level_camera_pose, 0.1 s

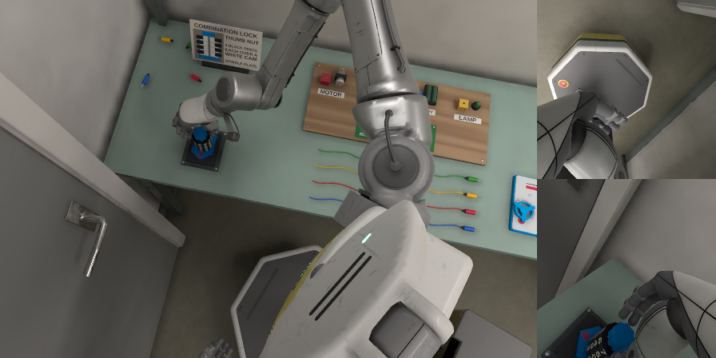R -166 1020 423, 0 100 1, -100 0 5, 43, tips 14 21 134, 26 80 135, 7 80 135, -11 43 70. L -122 1192 -96, 63 -2 78, -13 -99 9, 104, tips 9 10 133, 25 -112 135, 6 -113 135, -11 -113 131. Base. Camera 1920, 1 96 28, 100 -1 0
R459755356500600501400500505043t500500500i500500500m500500500r500500500 L469798226563498578487401509104t500500500i500500500m500500500r500500500 B500500500

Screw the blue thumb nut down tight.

R459755356500600500409500459043r500501501
